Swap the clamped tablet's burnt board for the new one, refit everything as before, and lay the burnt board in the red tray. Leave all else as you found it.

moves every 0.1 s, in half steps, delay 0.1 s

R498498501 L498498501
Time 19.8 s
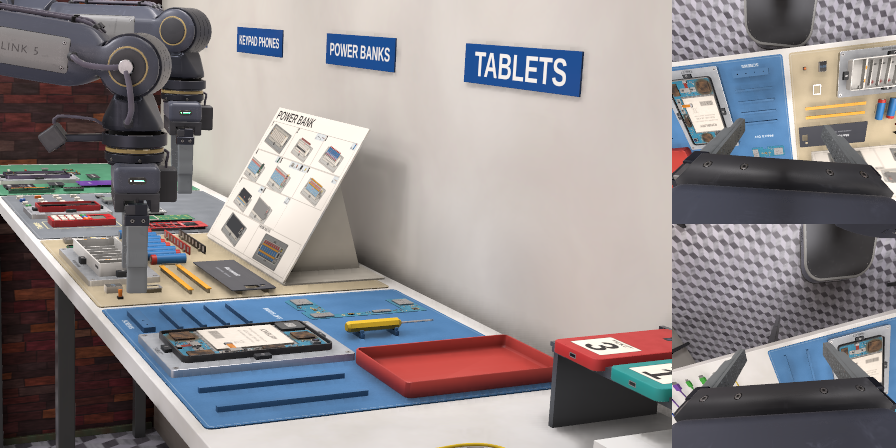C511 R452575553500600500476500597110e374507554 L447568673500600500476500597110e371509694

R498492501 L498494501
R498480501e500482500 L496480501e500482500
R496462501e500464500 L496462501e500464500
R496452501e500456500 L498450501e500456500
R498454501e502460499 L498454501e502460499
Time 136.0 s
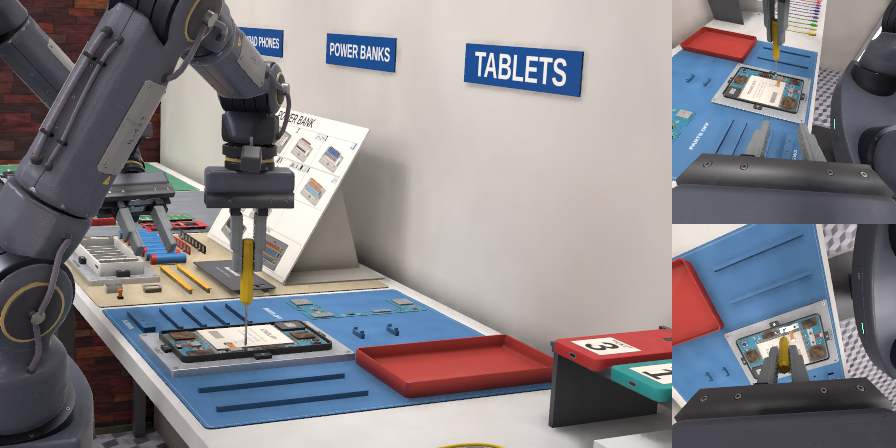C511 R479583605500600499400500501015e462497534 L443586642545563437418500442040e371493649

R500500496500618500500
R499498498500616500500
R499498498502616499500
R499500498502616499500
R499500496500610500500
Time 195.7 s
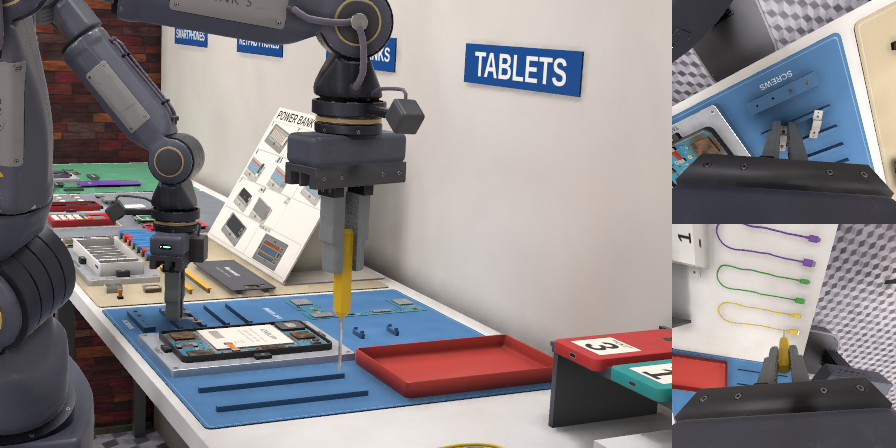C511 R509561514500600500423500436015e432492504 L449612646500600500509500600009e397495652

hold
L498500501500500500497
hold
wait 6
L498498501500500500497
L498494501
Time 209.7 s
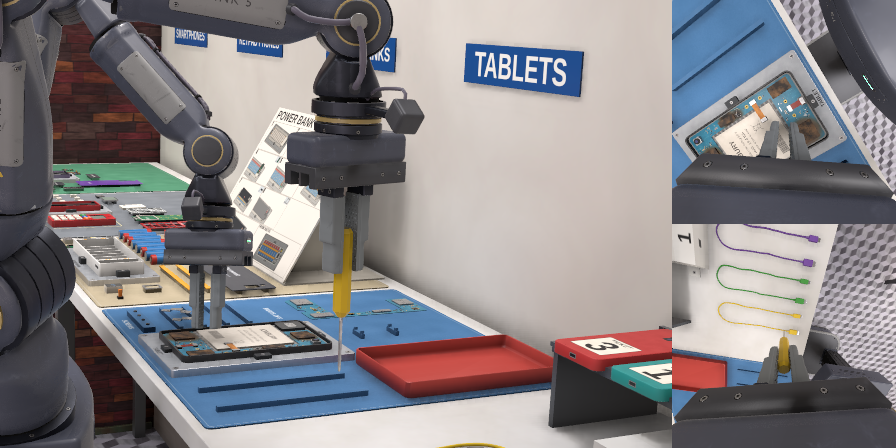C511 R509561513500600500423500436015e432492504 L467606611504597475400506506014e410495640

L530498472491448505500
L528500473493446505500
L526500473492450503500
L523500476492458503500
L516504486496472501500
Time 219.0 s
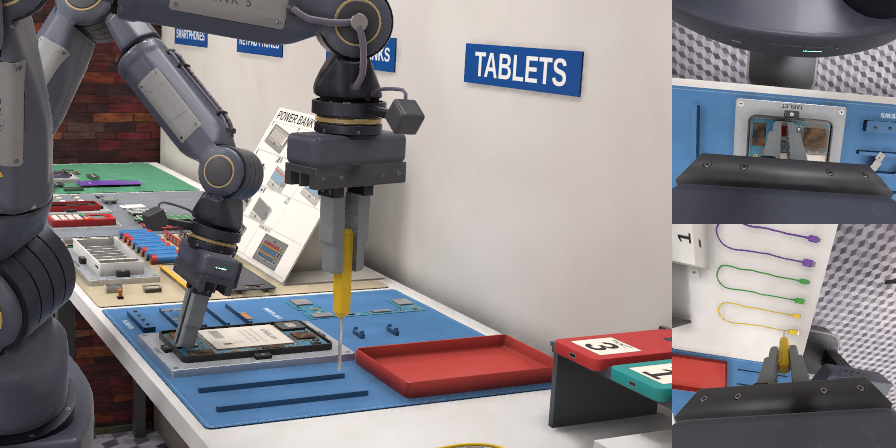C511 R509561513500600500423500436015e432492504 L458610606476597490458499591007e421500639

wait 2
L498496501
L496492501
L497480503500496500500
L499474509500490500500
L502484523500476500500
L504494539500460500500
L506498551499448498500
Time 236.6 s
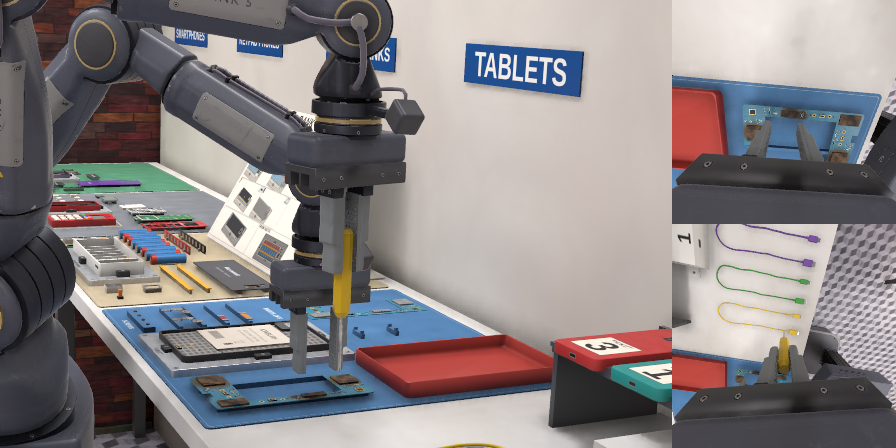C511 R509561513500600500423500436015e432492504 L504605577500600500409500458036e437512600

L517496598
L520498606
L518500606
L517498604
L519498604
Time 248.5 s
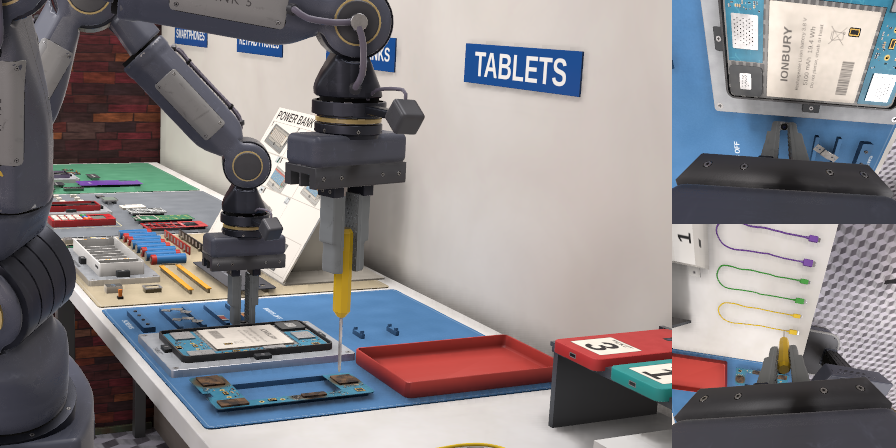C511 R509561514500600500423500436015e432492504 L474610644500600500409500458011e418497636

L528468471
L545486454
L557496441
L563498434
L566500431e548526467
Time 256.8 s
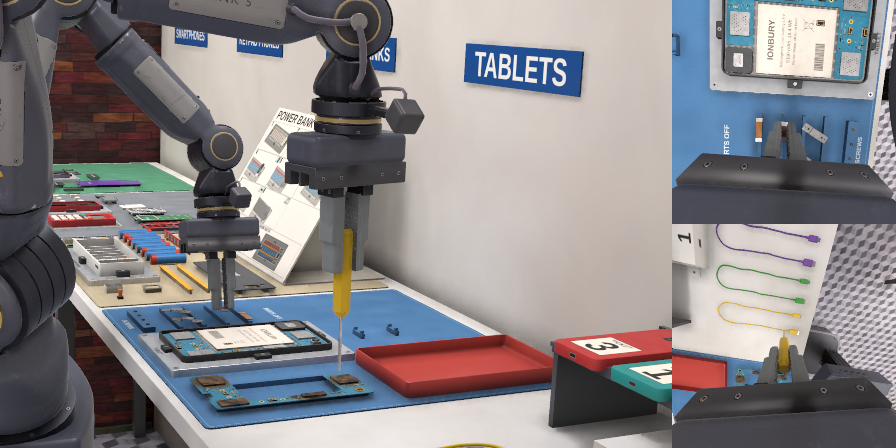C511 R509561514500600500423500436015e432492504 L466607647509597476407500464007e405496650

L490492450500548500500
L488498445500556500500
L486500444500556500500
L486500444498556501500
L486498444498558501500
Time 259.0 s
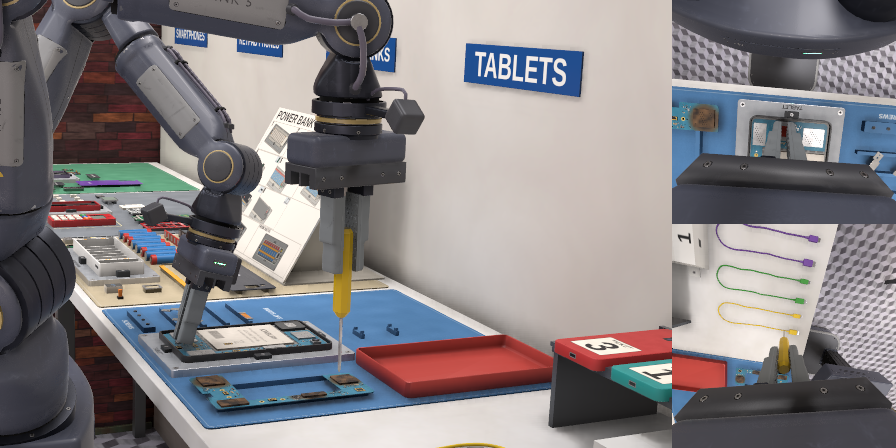C511 R509561513500600500423500436015e432492504 L458609605477597489458500591007e420499640

L498508501
L498504501
L498506501500500500500
L498510501
L498512501
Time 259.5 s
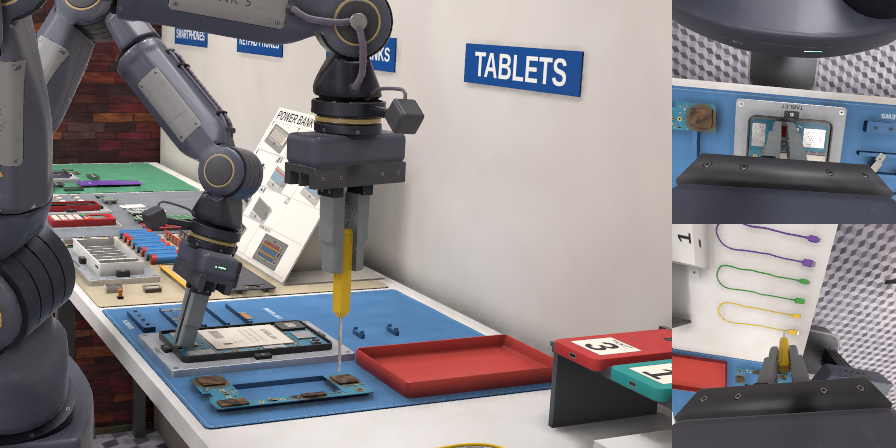C511 R509561513500600500423500436015e432492504 L458610605476596489458500591007e421500640

L498512501
L498514501
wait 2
L498506501
L498502501
L498500501
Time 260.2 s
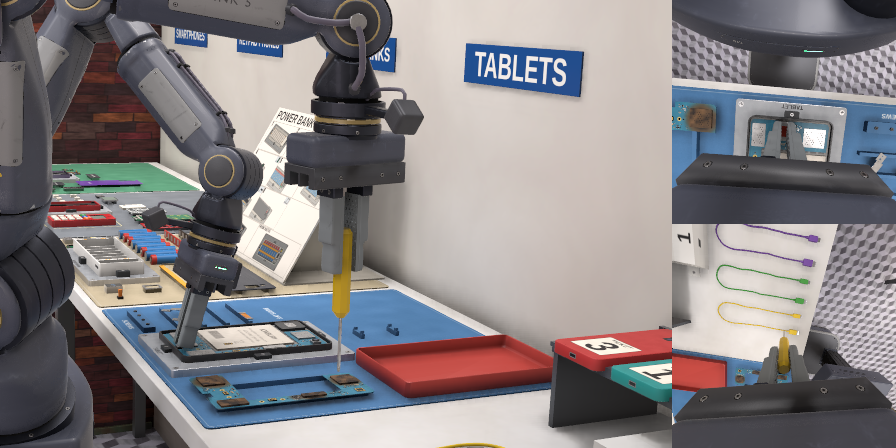C511 R509562513500600500423500436015e432492504 L458610605476596489458500591007e421500640

L498498501
hold
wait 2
L498500501500500500510
L498500501500500500507
hold
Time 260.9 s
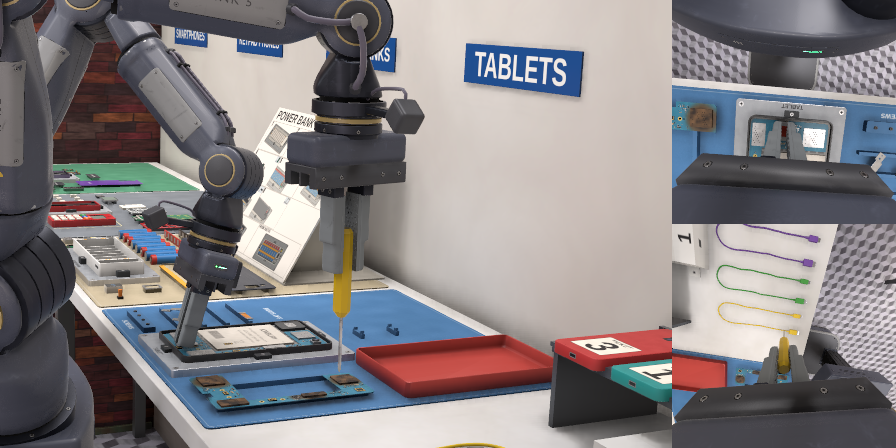C511 R509561513500600500423500436015e432492504 L458609606476596489458500591007e421500640

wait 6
L498498501
hold
hold
hold
L496498501
L496496500
hold
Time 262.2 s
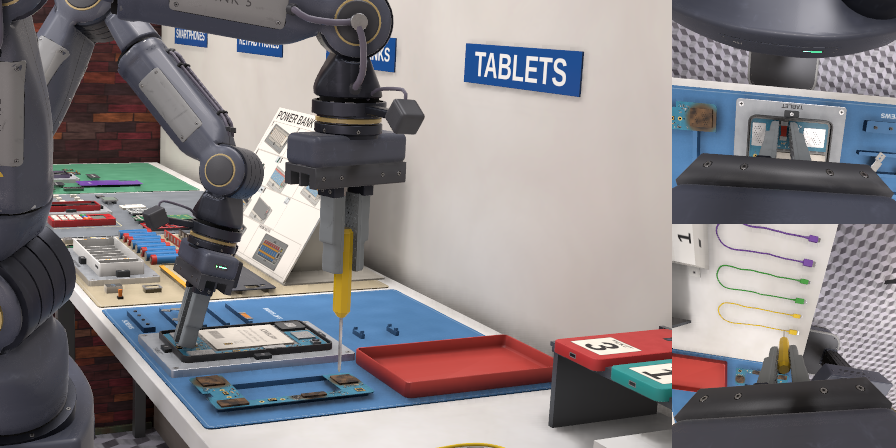C511 R509561513500600500423500436015e432492504 L458609606476596489458500591014e421499640

hold
hold
L499500503
hold
L498500501
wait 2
L498500501500500500486
hold
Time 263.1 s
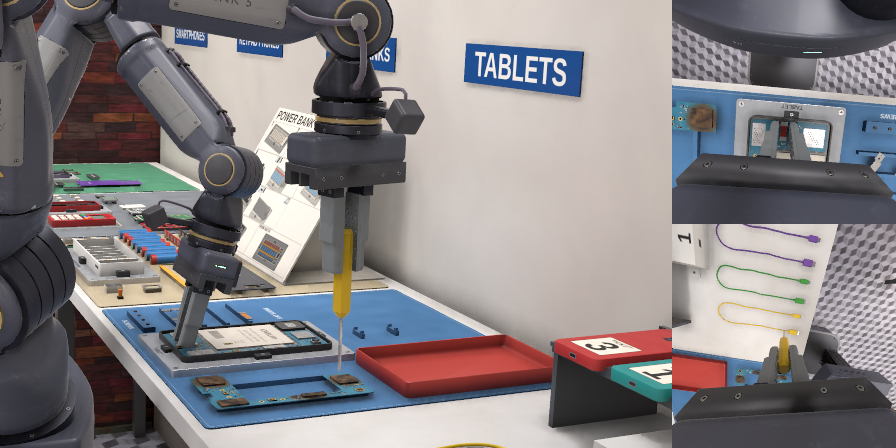C511 R509561513500600500423500436015e432492504 L458609605476596489458500591014e421500640

hold
hold
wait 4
L498496501
L498492501
hold
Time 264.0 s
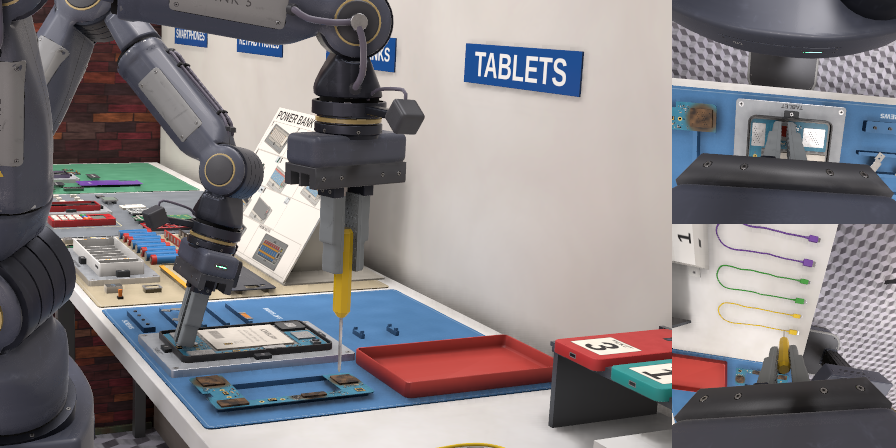C511 R509561513500600500423500436015e432492504 L458609606476596489458500591007e421499640

hold
hold
L497502499
L497506499
L496508500
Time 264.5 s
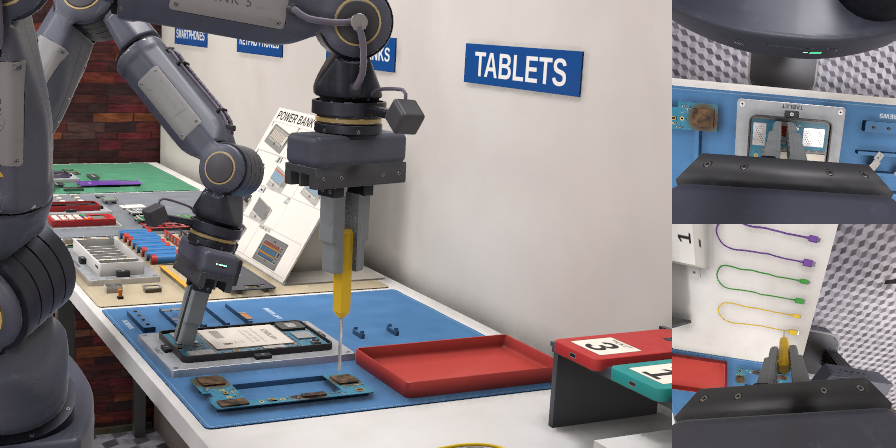C511 R509561513500600500423500436015e432492504 L458609605476596489458500591007e421500640

L496506501
L496510501
L498514501
L498516501
L497518499
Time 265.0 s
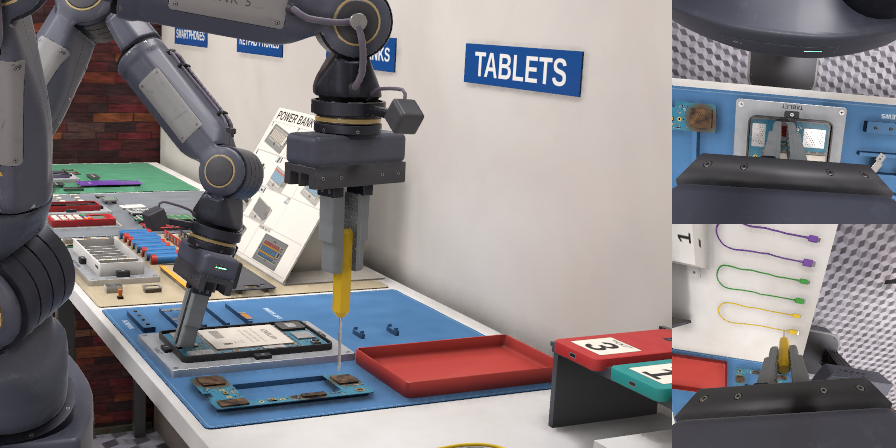C511 R509561513500600500423500436015e432492504 L458610605476596489458500591007e422500640

hold
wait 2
L496510500
L496502500
L497498499
hold
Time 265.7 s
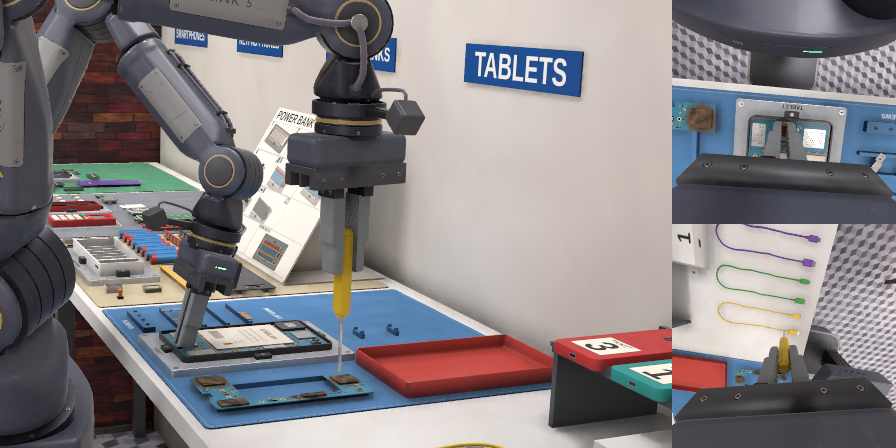C511 R509562513500600500423500436015e432492504 L458610605476596489458500591007e421500639

hold
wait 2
L497498499500500500510
L497498499500500500507
hold
hold
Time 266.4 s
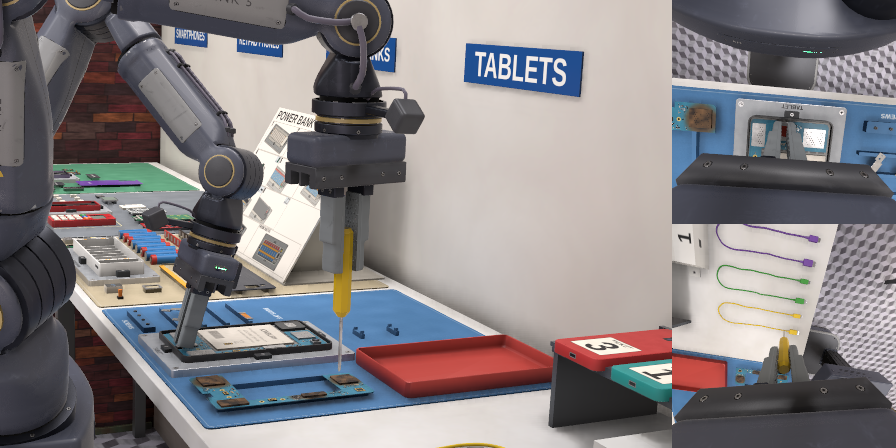C511 R509561513500600500423500436015e432492504 L458610605476597489458500591014e421500639

hold
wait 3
L496488501
L497480503
L500484506499494498500
L503492514500486500500
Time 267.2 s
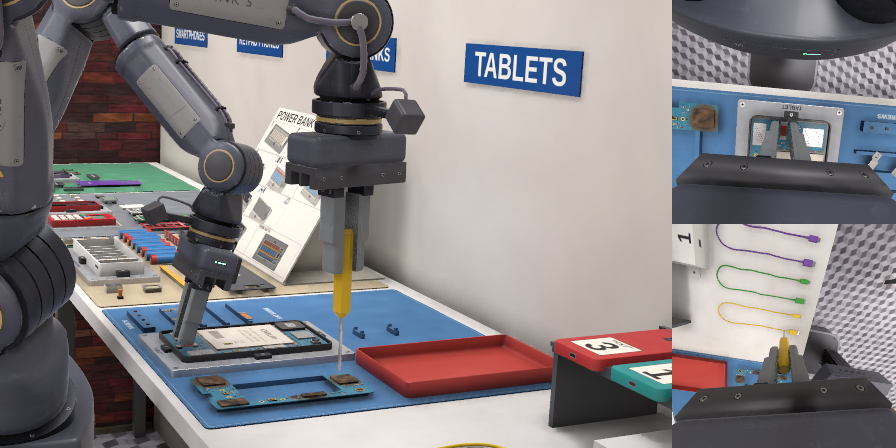C511 R509561513500600500423500436015e432492504 L458607606477597488456500590014e419499640

L509498531498470501500
L515498548498454501500
L516498556498446501500
L520500559498440501500
L520500559498440501500
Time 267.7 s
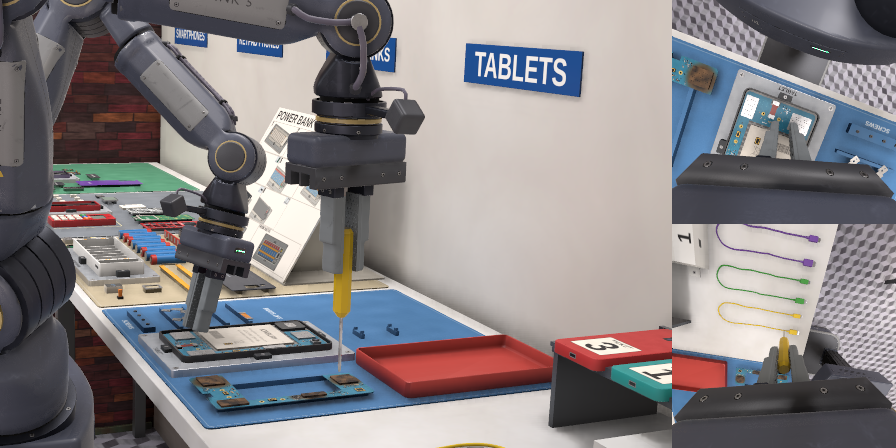C511 R509561513500600500423500436015e432492504 L462606617482596479427501568014e415498645

L520500559498442501500
L520498561500442500500
L520498561500442500500
L520500559497442499500
L522500560497442499500
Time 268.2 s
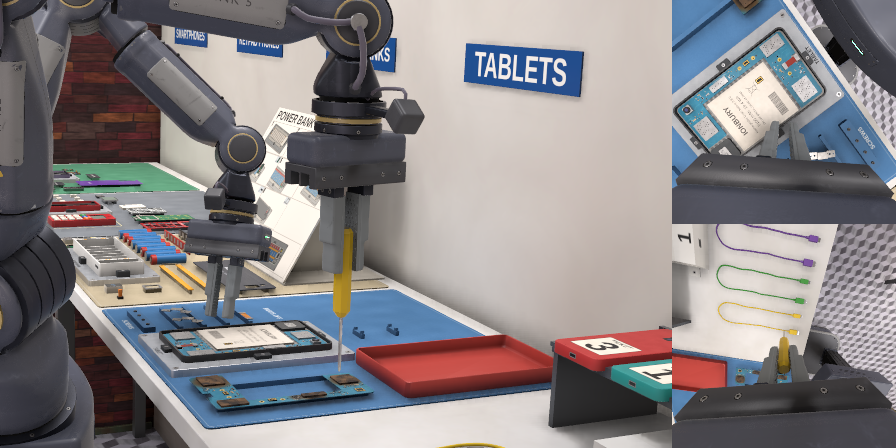C511 R509561513500600500423500436015e432492504 L468606633495596471402501519014e412498650

L523498562498442501500
L520498559498444501500
L518500555500448500500
L515502546500456500500
L509514529500474500500e507508512
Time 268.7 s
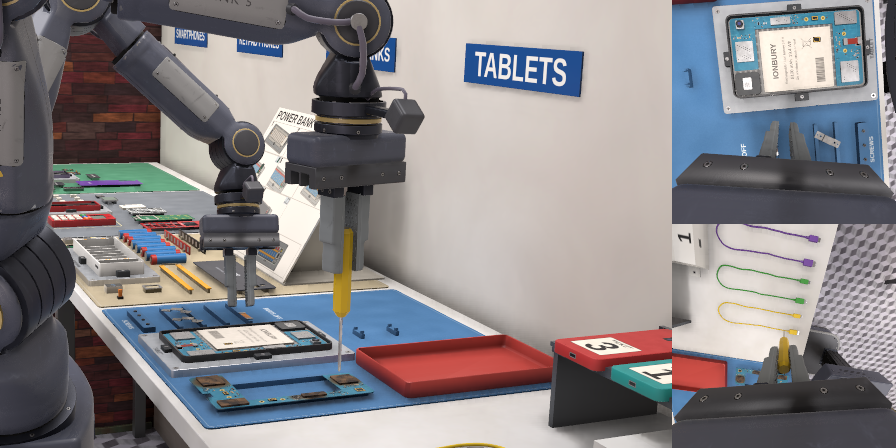C511 R509561514500600500423500436015e432492504 L474607649510595471406500466014e411499652

L503522514500488500500
L500516504
hold
hold
hold
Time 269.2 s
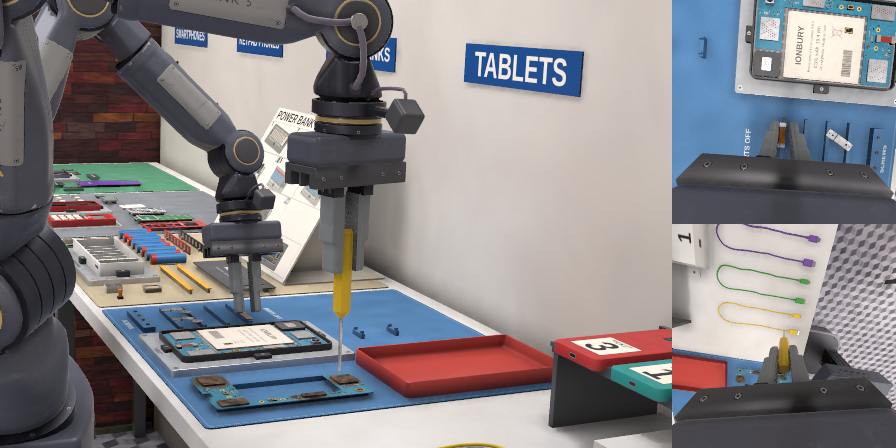C511 R509561514500600500423500436015e432492504 L475610652513595472409500458014e412500654

hold
L500504500500498500500
L502508499
L500508500
L500506500
hold
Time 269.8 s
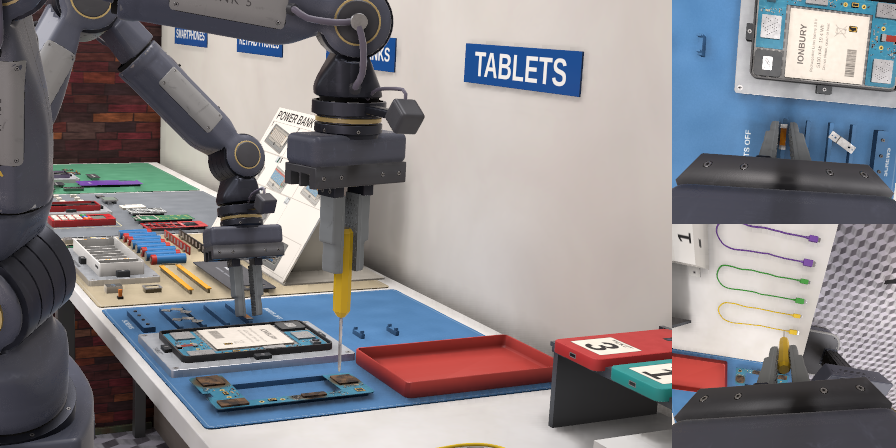C511 R509561514500600500423500436015e432492504 L476612652513595472410500457014e414501654

hold
hold
L498498501500500500486
L496498501
hold
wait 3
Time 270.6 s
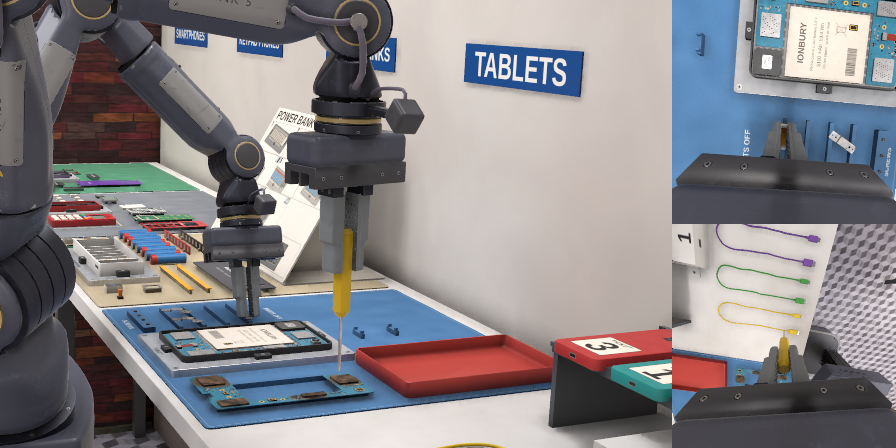C511 R509561514500600500423500436015e432492504 L475612652513595472410500457007e414501654

hold
hold
L500490500
L499480498
L496470484
L498468467
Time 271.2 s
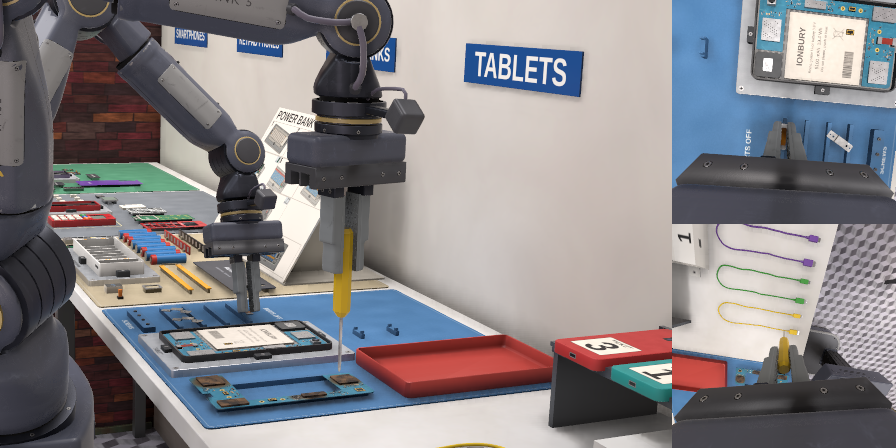C511 R509561514500600500423500436015e432492504 L475608650513595472410500457007e411499653

L498480437
L499492411
L499498398
L498498396
L498498396
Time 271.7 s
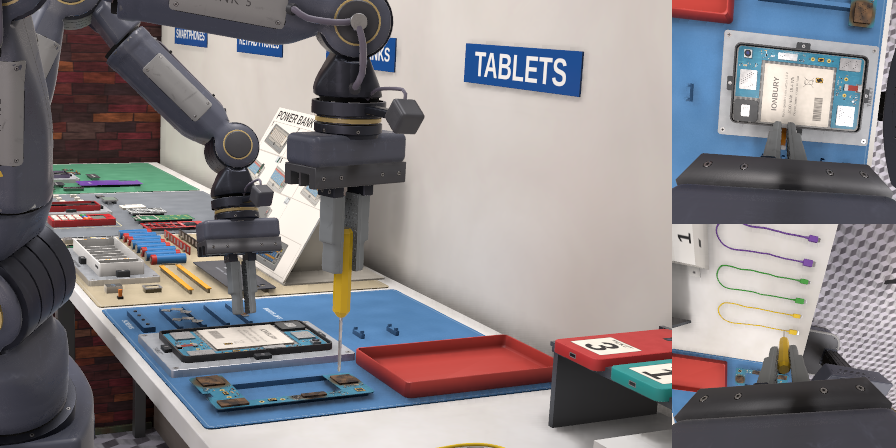C511 R509561513500600500423500436015e432492504 L475606627513595473410500457007e411496644

L498498396
L498500409
L498500420
L498508448
L498514477499502498500
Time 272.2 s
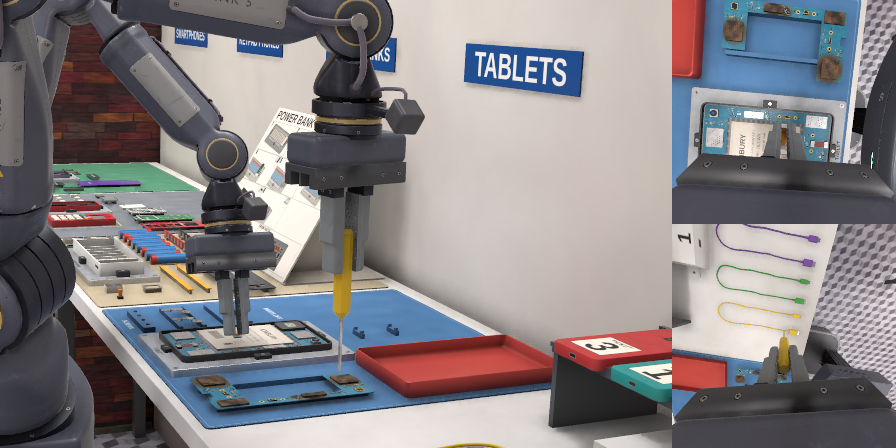C511 R509561513500600500423500436015e432492504 L475606605513595473410500457007e414495634

L497510492
L497502499
hold
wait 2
L499502503
L500506504
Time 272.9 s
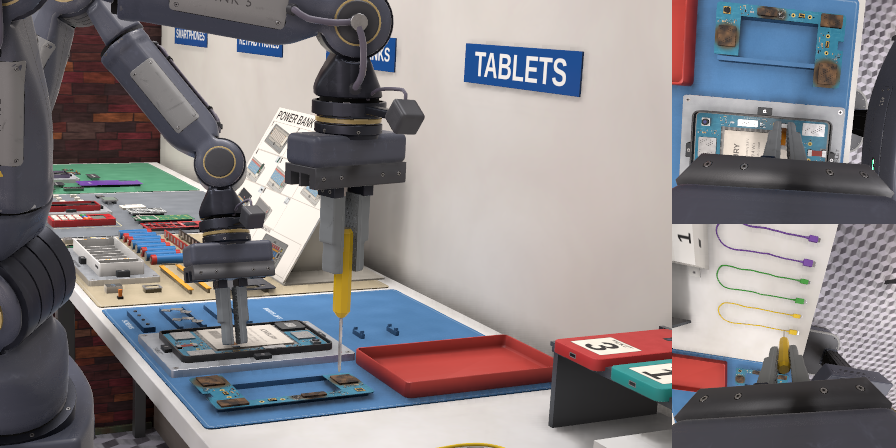C511 R509561513500600500423500436015e432492504 L475608603513595472409500458007e415495634

L499506503
L498506501
L498506501
L498508501
L498512501
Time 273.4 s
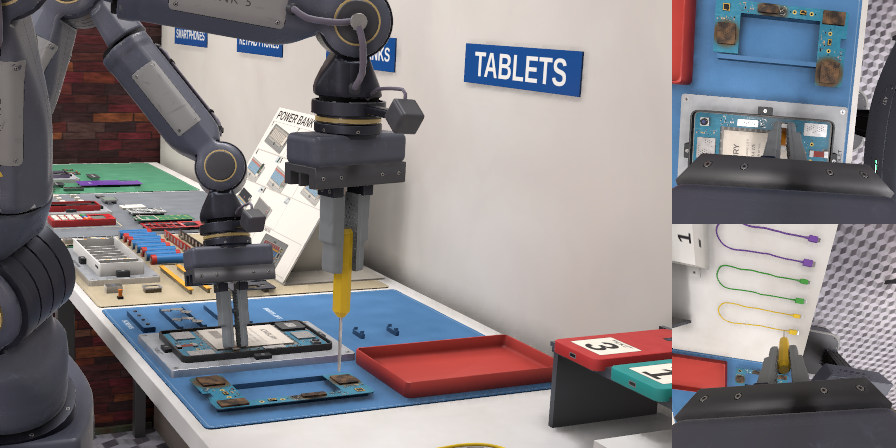C511 R509561513500600500423500436015e432492504 L475609604513595472409500458007e416496634

L499512503
hold
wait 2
L499506503
L499500503
L499498503
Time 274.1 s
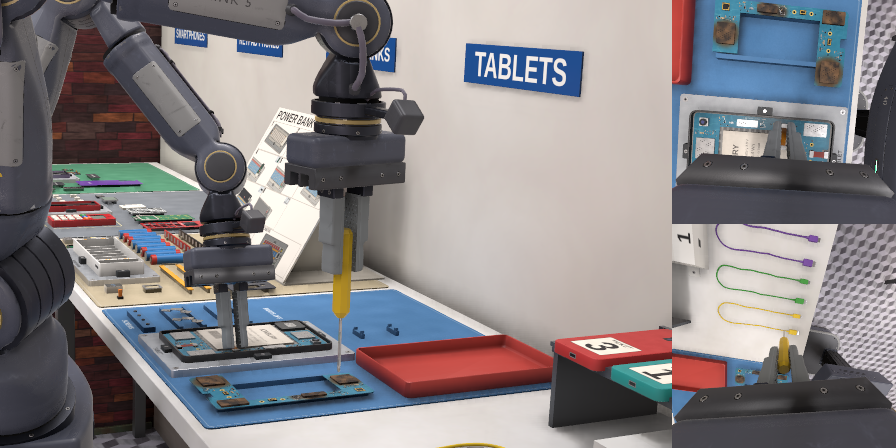C511 R509562513500600500423500436015e432492504 L475609604513595472409500458007e416496634

hold
L499496503
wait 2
L499496503500498500510
L499496503500498500507
hold
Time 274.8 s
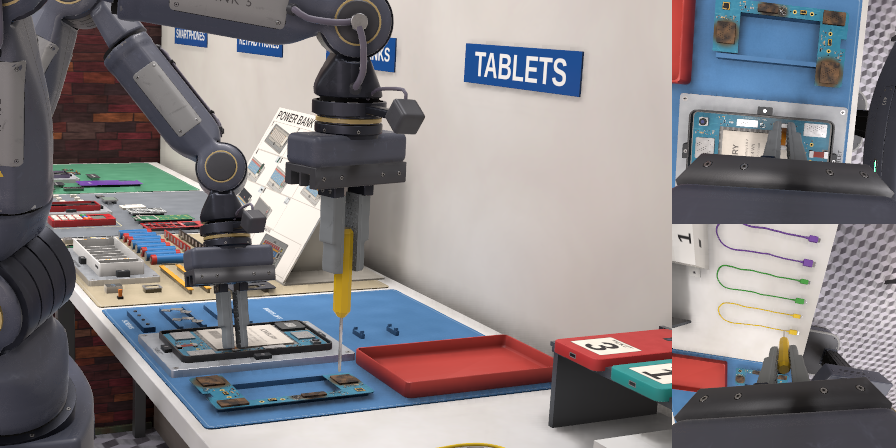C511 R509561513500600500423500436015e432492504 L476609604513595472410499457009e416496634

hold
hold
L497500499
hold
hold
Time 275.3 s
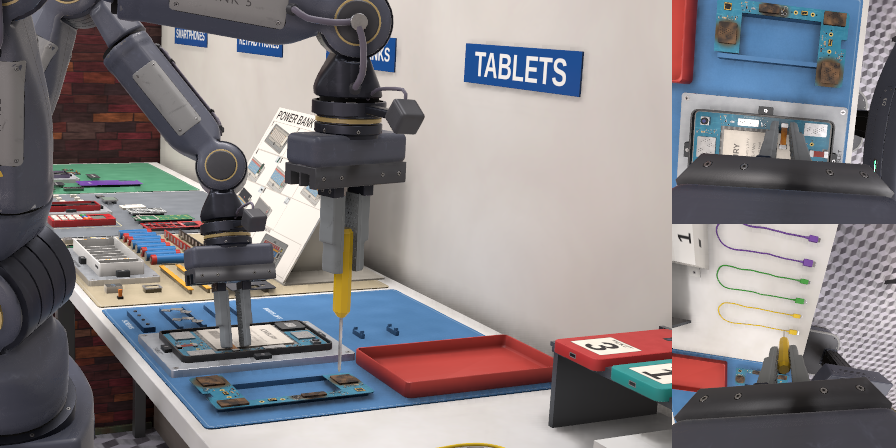C511 R509561513500600500423500436015e432492504 L476609604513595472410500457014e416496634

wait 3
L498490501500500500507
L497482503500502500500
L492484512502504499500
L486492524506508500500
L471498553511518502500
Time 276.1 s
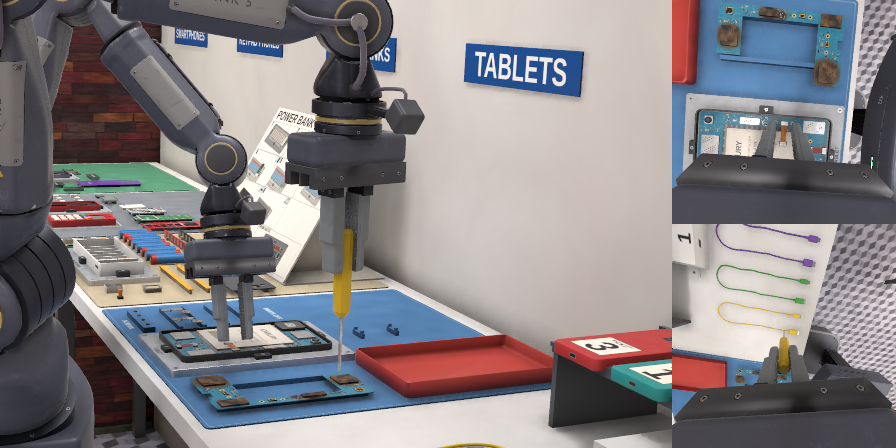C511 R509561513500600500423500436015e432492504 L475606605513595473409500459021e413495634

L458500582516528503500
L449500600518532504500
L448500602521534505500
L450498602521534505500
L449500600520534503500
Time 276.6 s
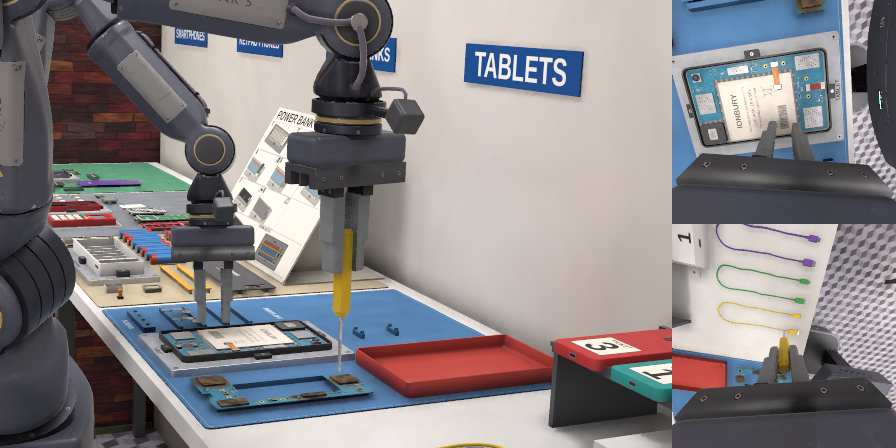C511 R509561513500600500423500436015e432492504 L463606629504599487401502486021e404493641

L454500589518530504500
L462502576517524505500
L476514549511516502500
L489522521
L496516506502502499500
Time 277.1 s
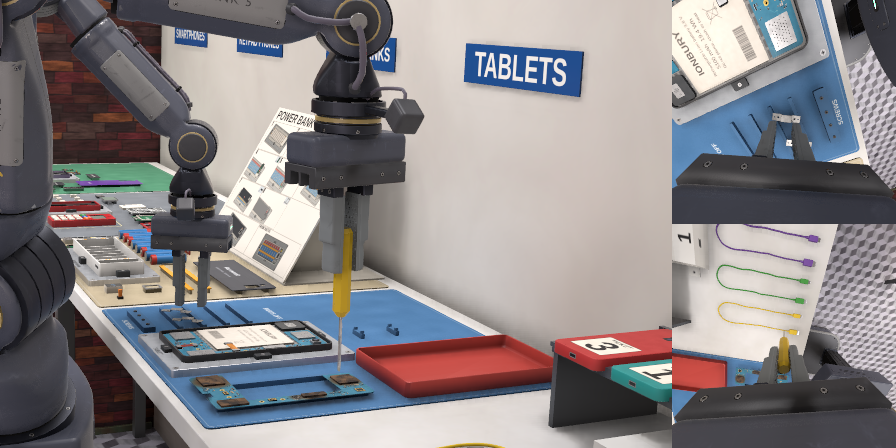C511 R509561514500600500423500436015e432492504 L454609648500600499400500508021e401493644

hold
hold
hold
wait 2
L499504498
L499508498500502500500
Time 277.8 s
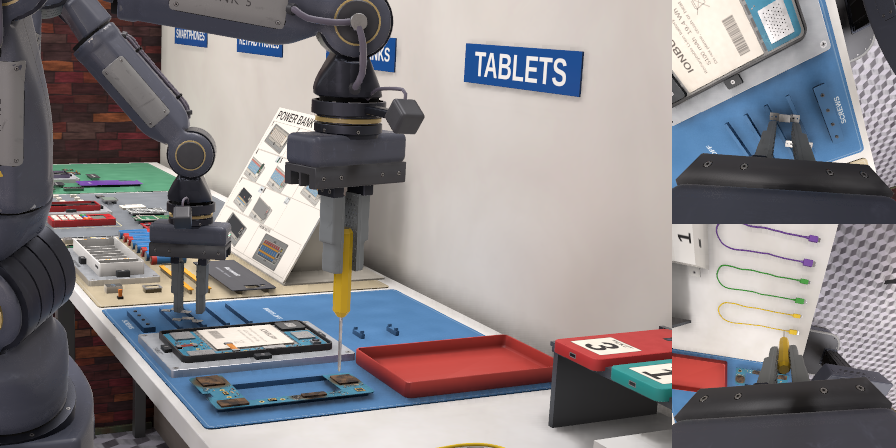C511 R509561514500600500423500436015e432492504 L454610649500600500400500508021e402493644

L498510501
L498506501
hold
L497500499
hold
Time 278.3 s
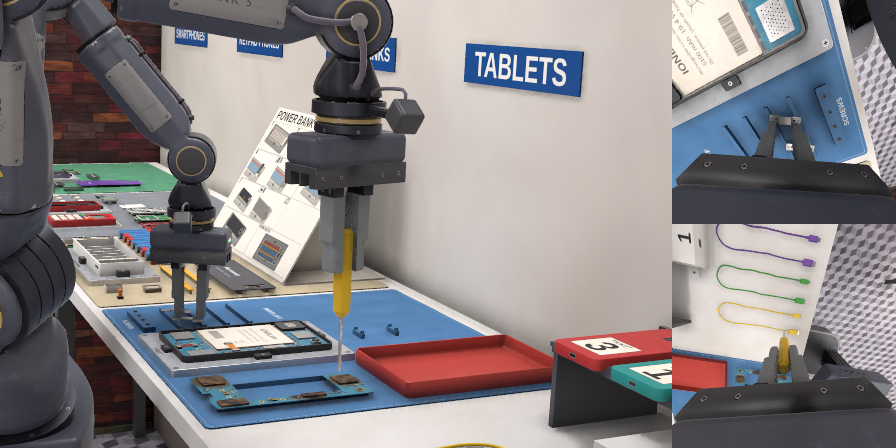C511 R509561514500600500423500436015e432492504 L454612648500600500400500509021e403494644

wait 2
L498498501500500500497
hold
L499500503
L498500501500500500497
hold
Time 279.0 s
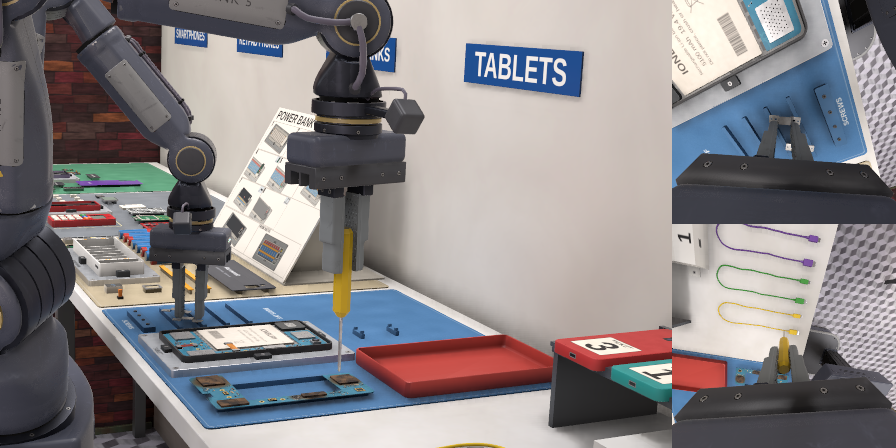C511 R509561514500600500423500436015e432492504 L454612649500600500400500509016e403494644

L498498501500500500497
hold
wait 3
L497492499
L499482498500502500500
L501470491500508500500
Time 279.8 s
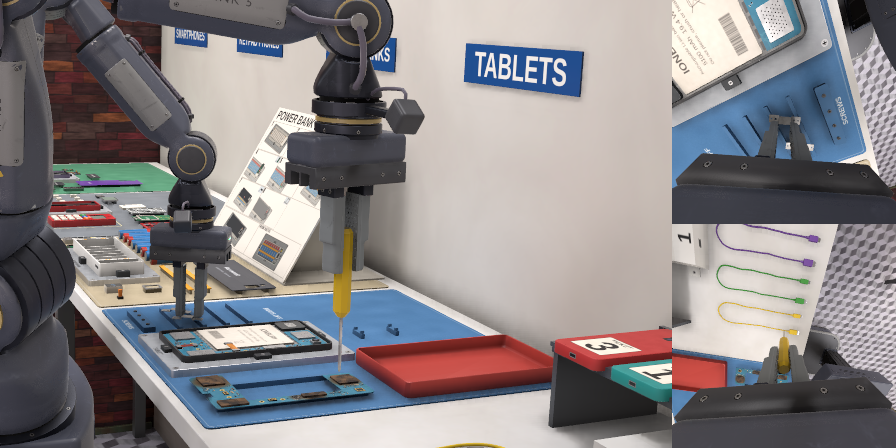C511 R509561514500600500423500436015e432492504 L454610649500600500400500510016e402493644

L502466478500516500500
L508476459500530500500
L513492442500542500500
L517498432500552500500
L518500427500554500500
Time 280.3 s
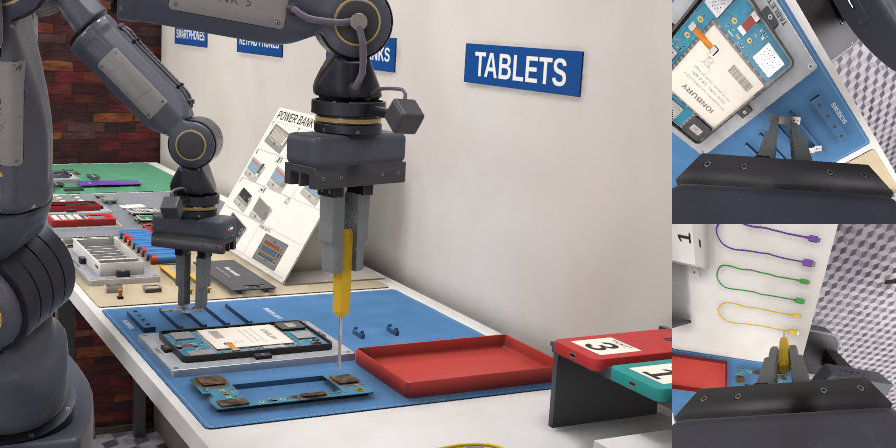C511 R509561514500600500423500436015e432492504 L457605636499600500409499541016e401492642

L518498427498552501500
L516500428498554501500
L516500428499554498500
L515498431499552498500
L513500438498546501500
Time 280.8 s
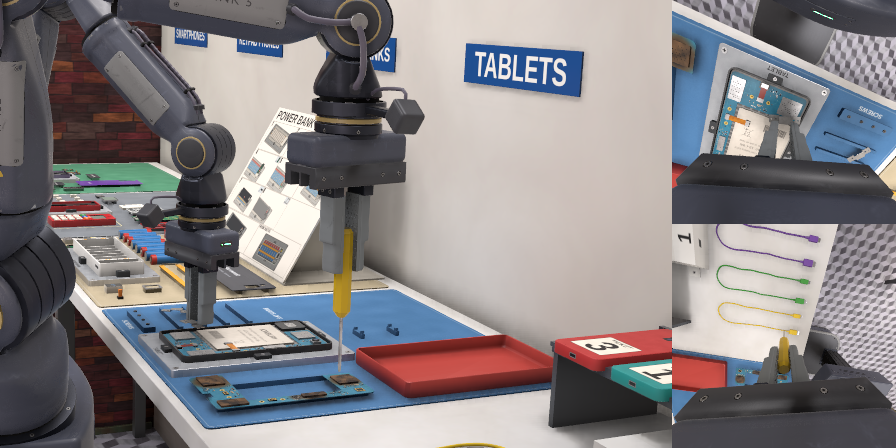C511 R509561513500600500423500436015e432492504 L463605614499600500444499583016e409493637

L511502449498538501500
L508510469499524498500
L501518487499510498500
L499514496
hold
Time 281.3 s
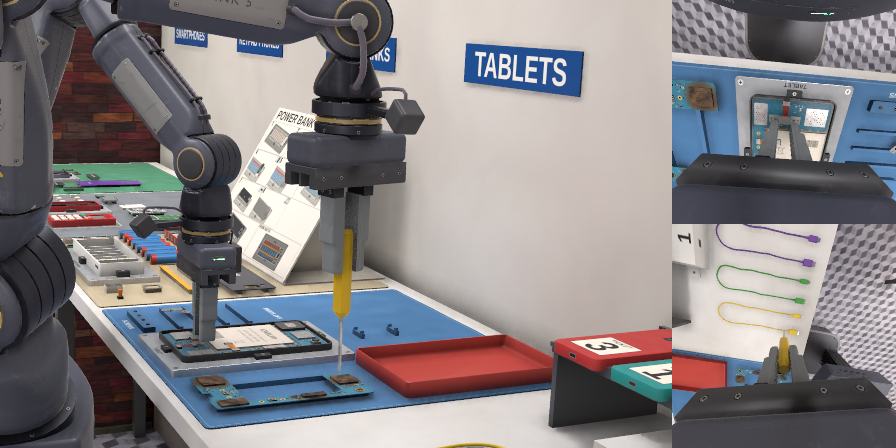C511 R509561513500600500423500436015e432492504 L464608608500600500458500591016e415495634

hold
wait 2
L498502501
L499504503
L497504503
L496504501
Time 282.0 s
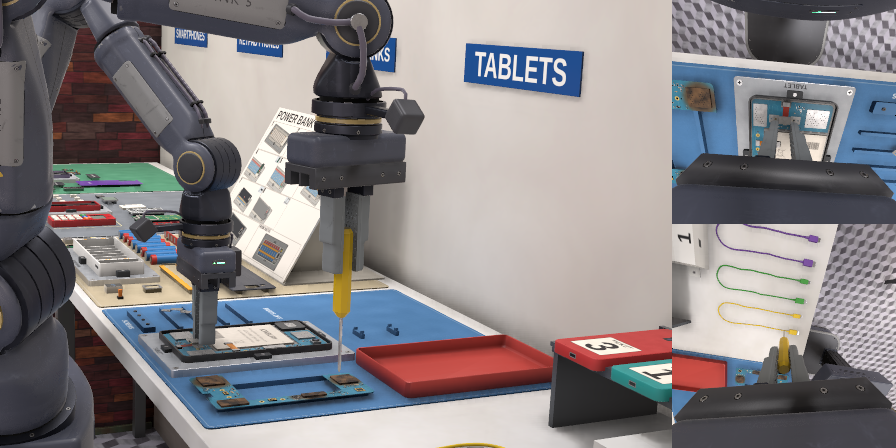C511 R509561513500600500423500436015e432492504 L464609609500600500458500591016e415495634

hold
L498502501
hold
hold
hold
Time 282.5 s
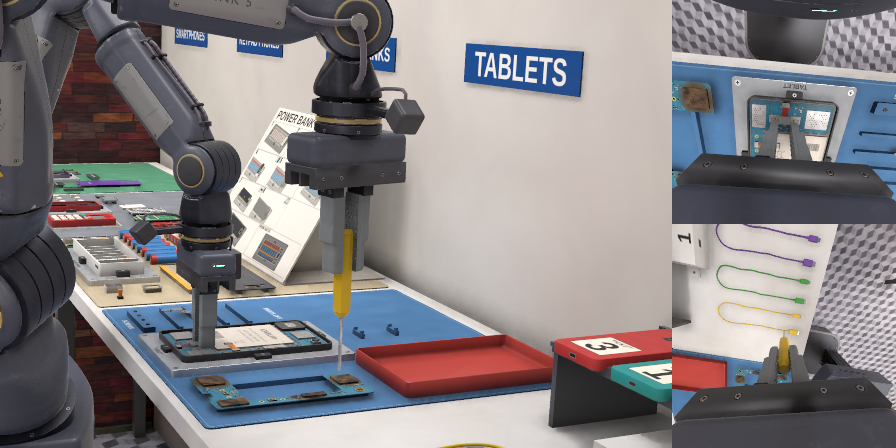C511 R509561513500600500423500436015e432492504 L464610609500600500458500591016e415496634

L498500501500500500505
hold
hold
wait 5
L498490501
L496482501
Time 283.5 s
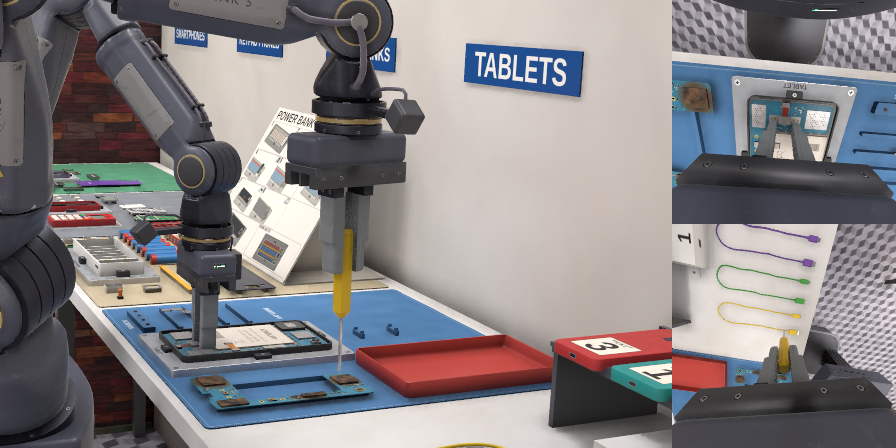C511 R509561513500600500423500436015e432492504 L464610609499600500458500591021e415495634

L489486510
L481496524
L462500548
L443498570
L432498582
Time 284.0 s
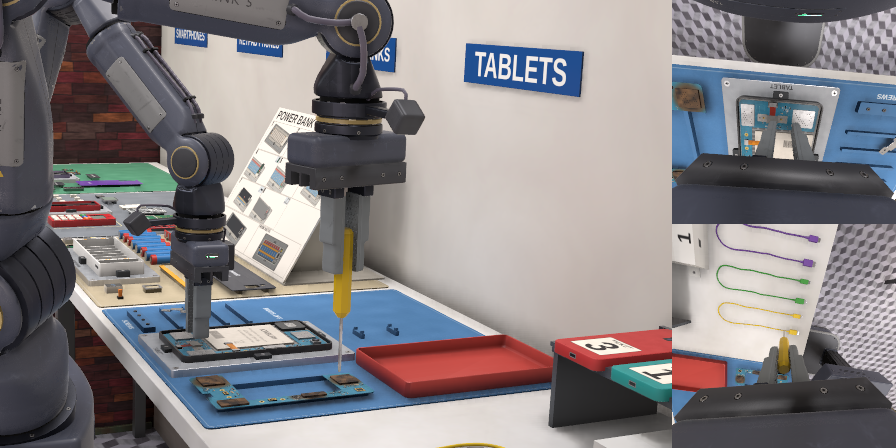C511 R509562513500600500423500436015e432492504 L459608616500600500458500591021e406493640

L431500585
L437500579
L447500564
L466508540
L484516519
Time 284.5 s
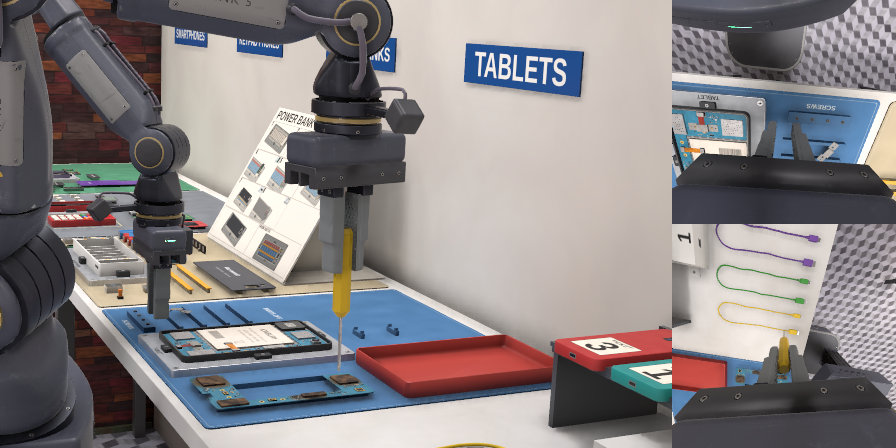C511 R509561514500600500423500436015e432492504 L443608636500600499458501591021e391492647

L492514507
hold
hold
hold
hold
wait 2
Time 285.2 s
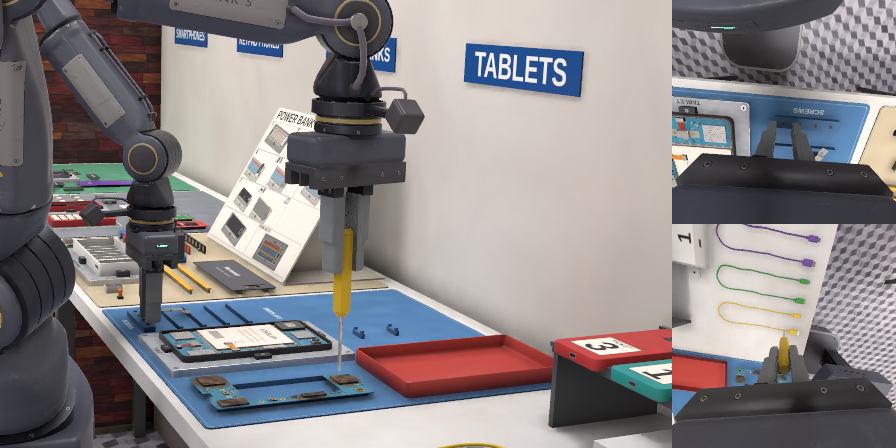C511 R509561514500600500423500436015e432492504 L441610638500600500458500591021e392492647

L500500500
hold
L500498500
hold
hold
L497500499500500500497
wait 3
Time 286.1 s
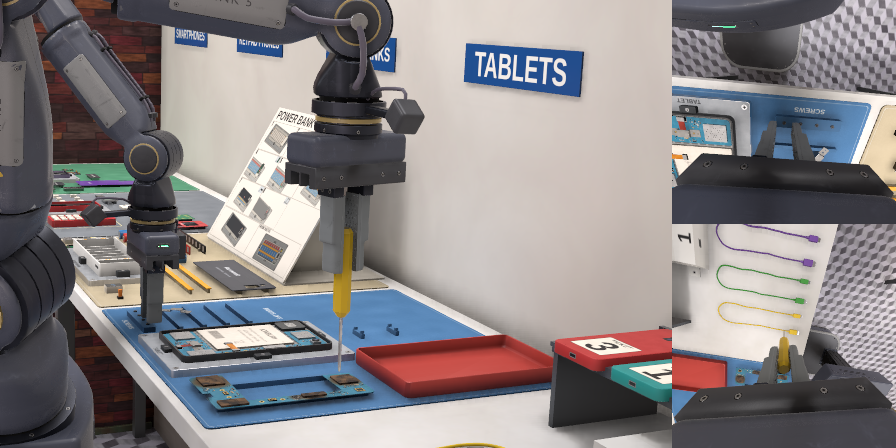C511 R509561514500600500423500436015e432492504 L442610638499600500458500591021e392492647

hold
hold
hold
L498498501500500500497
hold
L498500501500500500497
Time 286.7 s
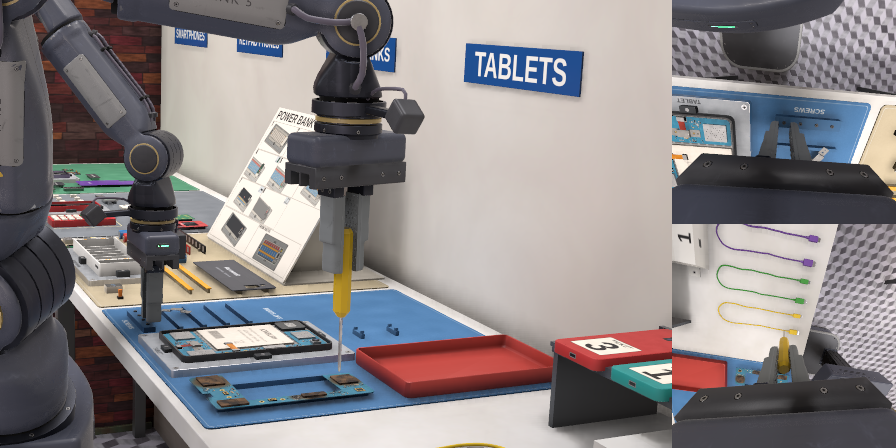C511 R509561514500600500423500436015e432492504 L442610638499600500458500591015e392492647

hold
hold
hold
L497504499502500499500
L497508499
L497508499501500497503
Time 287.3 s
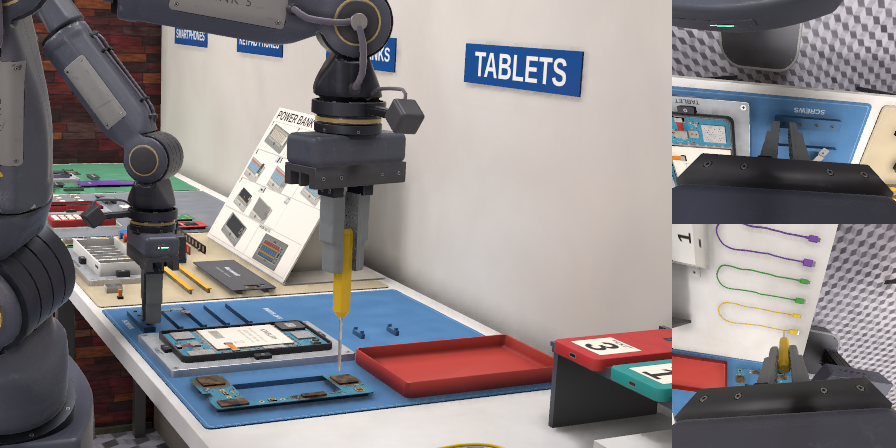C511 R509561514500600500423500436015e432492504 L442612638499600500458499591012e393492647

L498504501
L498500501500500500500
hold
L497500499500500500503
L497500499500500500497
